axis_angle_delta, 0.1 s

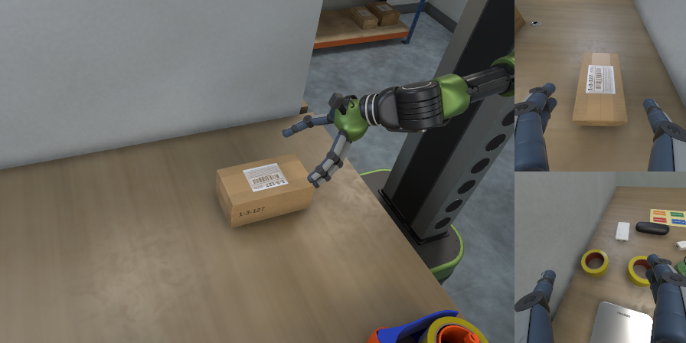R 663 -277 233, 74 28 -60, 35 -94 -1, 126, tips 0 -75 146, 12 74 147, -12 74 147. L 527 152 124, 78 -2 -63, -5 -100 -3, 126, tips 0 72 146, 12 -71 147, -12 -71 147. Camera 895 681 711, -32 -62 -72, -92 37 9

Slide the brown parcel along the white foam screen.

right position: -0.1 -0.3 0.5; rotation: 0.20 -0.95 -0.24 2.1
left position: -0.7 -0.4 -0.7; rotation: -0.50 -0.28 0.82 3.1; gripper: 12.6; thumb: 0.0 0.0 0.0; index: 0.0 0.0 0.0; middle: 0.0 0.0 0.0
